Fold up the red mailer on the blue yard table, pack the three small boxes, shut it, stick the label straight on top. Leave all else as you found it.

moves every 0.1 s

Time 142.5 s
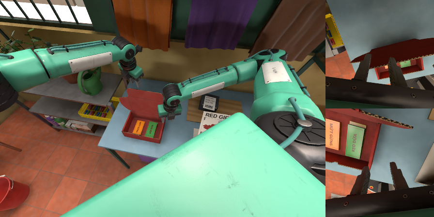C554 R509658340492600503596507525040e601580353 L467626376504598518580508440035e408551295 E470554

R515480503502483502500 L517505492e511502505
R510481508502483502500 L509508490e503502501
R506482511502482502500 L501511487
R503483513503482502500 L495511486
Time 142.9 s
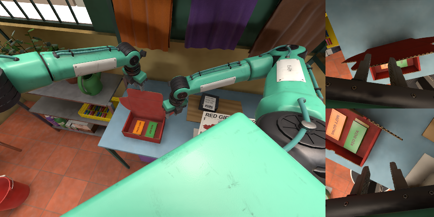C554 R513651344488599503587509549040e609574349 L471630372504598518580508441034e409551295 E470554

R502483513503482502500 L496510485
R503483513503483502500 L495513483
R503484515503483502500 L495519483
R503489518503483502500 L495525483
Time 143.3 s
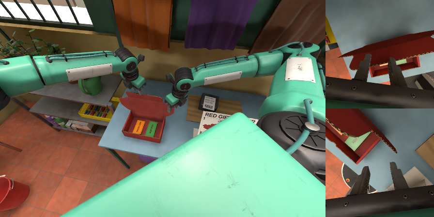C554 R515644352484599505571508570040e614570348 L469632367505598519580507441035e404551294 E470554

R502495520503483502500 L495532483
R502502521503484502500 L495532486e496513499
R502506519503486501500 L496529489500500501500e499511500
R502507513503489501500 L497529492
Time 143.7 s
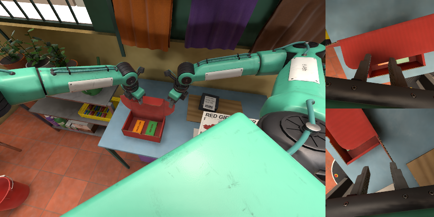C554 R516646359481598504554507584040e616569345 L468645361504598518580507440035e402556292 E470554

R501505508502492501500 L498528496
R500502504 L499524500
L500519503
L500511502
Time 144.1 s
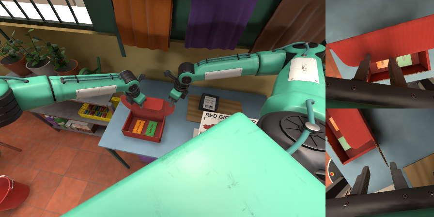C554 R516647361480598505550506587040e616569345 L468654361504598518580508440035e404562293 E470554

hold
L499501499
hold
hold
L499501499
